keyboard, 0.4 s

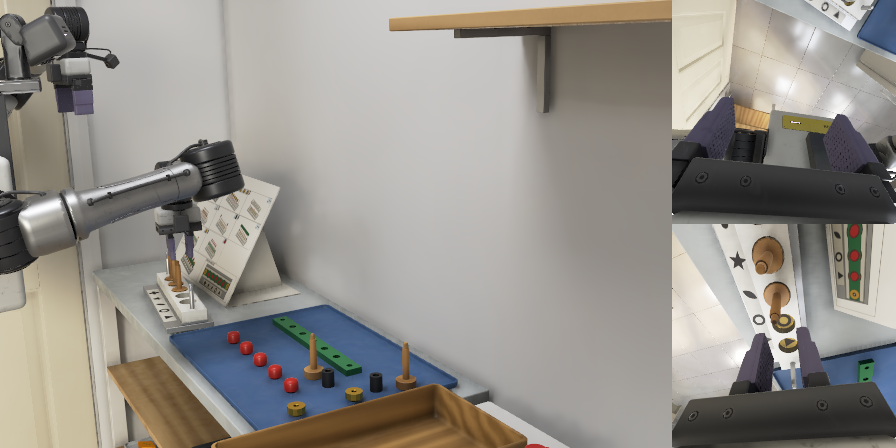R -365 460 1771, 0 100 0, 93 0 36, 28. L -562 128 1746, 0 100 0, 60 0 -80, 94. Base. Camera 596, -1 22 97, 100 3 0

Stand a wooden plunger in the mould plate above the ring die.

R> d55 r25 s75
